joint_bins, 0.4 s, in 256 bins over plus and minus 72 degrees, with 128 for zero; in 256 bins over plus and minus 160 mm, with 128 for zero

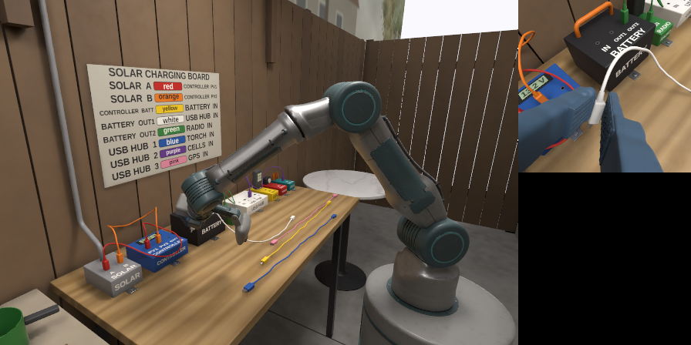R joints -48 31 95 -60 59 -42, 579 332 127, 66 -38 -65, -69 -64 -33, 12. Torso joints 26. Base. Camera -103 811 513, 65 -71 -27, -74 -67 0

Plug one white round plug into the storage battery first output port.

134 127 140 90 127 138 1 128 128 128 128
